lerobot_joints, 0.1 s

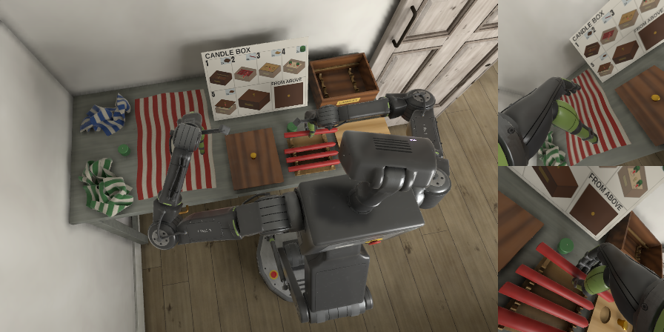R joints 77 25 -93 113 -127 87 -91, 414 -29 897, -24 0 -97, 97 0 -24, 15, tips 16 31 124, 21 62 125, 4 61 125, -12 60 122, -28 59 109. L joints 8 72 27 127 76 -97 28, 371 393 1102, 0 0 -100, -100 0 0, 96, tips 15 12 123, 21 -106 124, 4 -106 125, -13 -107 122, -28 -104 102. Torso joints 441. Base. Camera -136 302 2052, 36 -5 -93, -18 -98 -2
{"right_j1.pos": 77.0, "right_j2.pos": 25.3, "right_j3.pos": -92.6, "right_j4.pos": 112.8, "right_j5.pos": -127.5, "right_j6.pos": 86.7, "right_j7.pos": -90.6, "right_grip.pos": 16, "right_thumb_x.pos": 16.5, "right_thumb_y.pos": 31.0, "right_thumb_z.pos": 124.3, "right_index_x.pos": 20.8, "right_index_y.pos": 62.0, "right_index_z.pos": 125.4, "right_middle_x.pos": 4.1, "right_middle_y.pos": 60.8, "right_middle_z.pos": 125.2, "right_ring_x.pos": -12.5, "right_ring_y.pos": 59.7, "right_ring_z.pos": 121.6, "right_little_x.pos": -27.9, "right_little_y.pos": 58.6, "right_little_z.pos": 109.4, "left_j1.pos": 7.9, "left_j2.pos": 71.9, "left_j3.pos": 27.3, "left_j4.pos": 127.0, "left_j5.pos": 75.6, "left_j6.pos": -97.1, "left_j7.pos": 27.5, "left_grip.pos": 100, "left_thumb_x.pos": 15.0, "left_thumb_y.pos": 12.0, "left_thumb_z.pos": 123.1, "left_index_x.pos": 21.1, "left_index_y.pos": -105.6, "left_index_z.pos": 124.2, "left_middle_x.pos": 4.0, "left_middle_y.pos": -106.2, "left_middle_z.pos": 125.3, "left_ring_x.pos": -12.6, "left_ring_y.pos": -106.9, "left_ring_z.pos": 121.5, "left_little_x.pos": -28.2, "left_little_y.pos": -104.4, "left_little_z.pos": 102.2, "t1.pos": 441.3, "forward.pos": 0.0, "left.pos": 0.0, "turn_left.pos": 0.0}

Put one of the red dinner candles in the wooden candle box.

{"right_j1.pos": 79.6, "right_j2.pos": 30.5, "right_j3.pos": -91.4, "right_j4.pos": 115.0, "right_j5.pos": -126.2, "right_j6.pos": 86.1, "right_j7.pos": -93.8, "right_grip.pos": 0, "right_thumb_x.pos": 17.1, "right_thumb_y.pos": 48.2, "right_thumb_z.pos": 118.5, "right_index_x.pos": 21.1, "right_index_y.pos": 53.9, "right_index_z.pos": 122.1, "right_middle_x.pos": 4.0, "right_middle_y.pos": 55.8, "right_middle_z.pos": 122.5, "right_ring_x.pos": -12.3, "right_ring_y.pos": 57.9, "right_ring_z.pos": 120.8, "right_little_x.pos": -27.0, "right_little_y.pos": 58.1, "right_little_z.pos": 109.4, "left_j1.pos": 8.0, "left_j2.pos": 72.0, "left_j3.pos": 27.2, "left_j4.pos": 127.1, "left_j5.pos": 75.6, "left_j6.pos": -97.0, "left_j7.pos": 27.7, "left_grip.pos": 100, "left_thumb_x.pos": 15.0, "left_thumb_y.pos": 12.0, "left_thumb_z.pos": 123.1, "left_index_x.pos": 21.1, "left_index_y.pos": -105.6, "left_index_z.pos": 124.2, "left_middle_x.pos": 4.0, "left_middle_y.pos": -106.2, "left_middle_z.pos": 125.3, "left_ring_x.pos": -12.6, "left_ring_y.pos": -106.9, "left_ring_z.pos": 121.5, "left_little_x.pos": -28.1, "left_little_y.pos": -104.4, "left_little_z.pos": 102.2, "t1.pos": 441.3, "forward.pos": 0.0, "left.pos": 0.0, "turn_left.pos": 0.0}
